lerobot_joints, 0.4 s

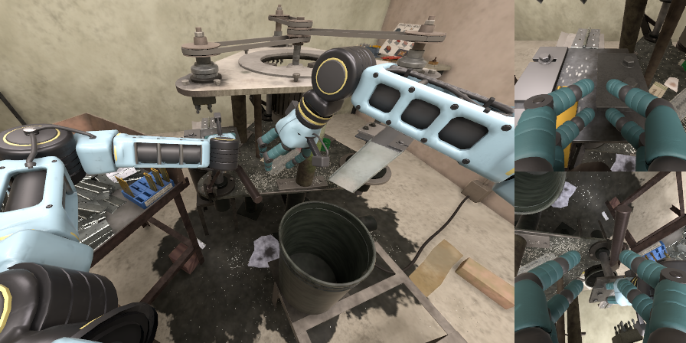R joints 108 -3 -87 66 109 -73 -70, 474 179 298, 9 44 -89, -78 58 21, 39, tips 19 -28 131, 19 28 131, -19 28 131, -19 -28 131. L joints 107 69 -116 117 -156 84 10, 569 421 219, 68 61 -41, 67 -75 0, 12, tips 18 14 131, 19 -14 131, -19 -14 131, -19 14 131. Torso joints 518. Base. Head 29 40. Camera 128 42 572, 67 36 -65, 48 -88 0
{"right_j1.pos": 108.4, "right_j2.pos": -3.0, "right_j3.pos": -86.6, "right_j4.pos": 66.1, "right_j5.pos": 109.4, "right_j6.pos": -72.7, "right_j7.pos": -69.9, "right_grip.pos": 35, "right_thumb_x.pos": 18.6, "right_thumb_y.pos": -28.0, "right_thumb_z.pos": 131.1, "right_index_x.pos": 18.6, "right_index_y.pos": 27.7, "right_index_z.pos": 131.1, "right_middle_x.pos": -18.6, "right_middle_y.pos": 27.7, "right_middle_z.pos": 131.1, "right_ring_x.pos": -18.6, "right_ring_y.pos": -27.7, "right_ring_z.pos": 131.1, "left_j1.pos": 106.7, "left_j2.pos": 68.9, "left_j3.pos": -116.2, "left_j4.pos": 117.0, "left_j5.pos": -156.3, "left_j6.pos": 83.7, "left_j7.pos": 10.4, "left_grip.pos": 10, "left_thumb_x.pos": 18.4, "left_thumb_y.pos": 13.8, "left_thumb_z.pos": 130.8, "left_index_x.pos": 18.6, "left_index_y.pos": -14.1, "left_index_z.pos": 131.0, "left_middle_x.pos": -18.6, "left_middle_y.pos": -13.9, "left_middle_z.pos": 131.2, "left_ring_x.pos": -18.6, "left_ring_y.pos": 13.9, "left_ring_z.pos": 131.1, "t1.pos": 517.8, "forward.pos": 0.0, "left.pos": 0.0, "turn_left.pos": 0.0, "pan.pos": 28.6, "tilt.pos": 40.2}

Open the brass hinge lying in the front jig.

{"right_j1.pos": 108.4, "right_j2.pos": -3.0, "right_j3.pos": -86.6, "right_j4.pos": 66.1, "right_j5.pos": 109.5, "right_j6.pos": -72.7, "right_j7.pos": -70.0, "right_grip.pos": 36, "right_thumb_x.pos": 18.6, "right_thumb_y.pos": -27.9, "right_thumb_z.pos": 131.2, "right_index_x.pos": 18.6, "right_index_y.pos": 28.2, "right_index_z.pos": 131.3, "right_middle_x.pos": -18.6, "right_middle_y.pos": 28.2, "right_middle_z.pos": 131.3, "right_ring_x.pos": -18.6, "right_ring_y.pos": -28.2, "right_ring_z.pos": 131.3, "left_j1.pos": 106.3, "left_j2.pos": 72.4, "left_j3.pos": -116.9, "left_j4.pos": 118.9, "left_j5.pos": -158.2, "left_j6.pos": 82.4, "left_j7.pos": 10.1, "left_grip.pos": 11, "left_thumb_x.pos": 18.4, "left_thumb_y.pos": 14.0, "left_thumb_z.pos": 130.9, "left_index_x.pos": 18.6, "left_index_y.pos": -14.5, "left_index_z.pos": 131.3, "left_middle_x.pos": -18.6, "left_middle_y.pos": -13.8, "left_middle_z.pos": 131.5, "left_ring_x.pos": -18.6, "left_ring_y.pos": 14.3, "left_ring_z.pos": 131.2, "t1.pos": 517.8, "forward.pos": -0.1, "left.pos": -0.1, "turn_left.pos": 0.0, "pan.pos": 28.6, "tilt.pos": 40.2}
